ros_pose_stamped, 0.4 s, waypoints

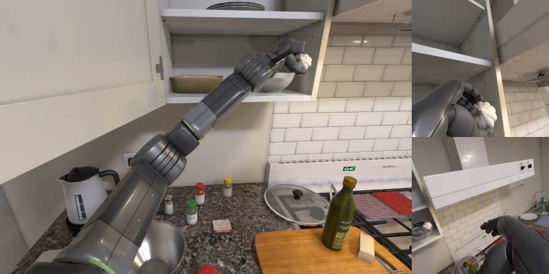R 428 -205 696, 32 78 -54, 94 -20 27, 96, tips 15 -12 123, 21 106 124, 4 106 125, -13 107 122, -28 104 102. L 721 237 631, 88 -36 -32, -44 -34 -83, 47, tips 16 -15 124, 21 -76 125, 4 -77 125, -12 -70 122, -28 -72 109. Head 40 20. Camera 64 60 612, 72 60 -34, 64 -77 0
right_pose: {position: {x: 0.4276, y: -0.2054, z: 0.6964}, orientation: {x: -0.640, y: -0.600, z: -0.436, w: 0.201}}
right_gripper: {position: 0.0960}
right_thumb: {thumb_x: 0.0149, thumb_y: -0.0120, thumb_z: 0.1231}
right_index: {index_x: 0.0211, index_y: 0.1056, index_z: 0.1242}
right_middle: {middle_x: 0.0039, middle_y: 0.1063, middle_z: 0.1253}
right_ring: {ring_x: -0.0125, ring_y: 0.1067, ring_z: 0.1216}
right_little: {little_x: -0.0281, little_y: 0.1043, little_z: 0.1022}
left_pose: {position: {x: 0.7212, y: 0.2367, z: 0.6308}, orientation: {x: -0.608, y: 0.540, z: -0.549, w: 0.193}}
left_gripper: {position: 0.0470}
left_thumb: {thumb_x: 0.0163, thumb_y: -0.0146, thumb_z: 0.1244}
left_index: {index_x: 0.0211, index_y: -0.0762, index_z: 0.1253}
left_middle: {middle_x: 0.0036, middle_y: -0.0770, middle_z: 0.1253}
left_ring: {ring_x: -0.0124, ring_y: -0.0702, ring_z: 0.1217}
left_little: {little_x: -0.0279, little_y: -0.0720, little_z: 0.1094}
head: {pan: 0.697, tilt: 0.347}

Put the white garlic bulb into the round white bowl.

right_pose: {position: {x: 0.4281, y: -0.2065, z: 0.6961}, orientation: {x: -0.640, y: -0.600, z: -0.436, w: 0.201}}
left_pose: {position: {x: 0.7658, y: 0.2966, z: 0.6507}, orientation: {x: -0.702, y: 0.456, z: -0.516, w: 0.185}}
left_gripper: {position: 0.0322}
left_thumb: {thumb_x: 0.0163, thumb_y: -0.0366, thumb_z: 0.1204}
left_index: {index_x: 0.0210, index_y: -0.0626, index_z: 0.1232}
left_middle: {middle_x: 0.0039, middle_y: -0.0708, middle_z: 0.1240}
left_ring: {ring_x: -0.0124, ring_y: -0.0706, ring_z: 0.1217}
left_little: {little_x: -0.0278, little_y: -0.0724, little_z: 0.1094}
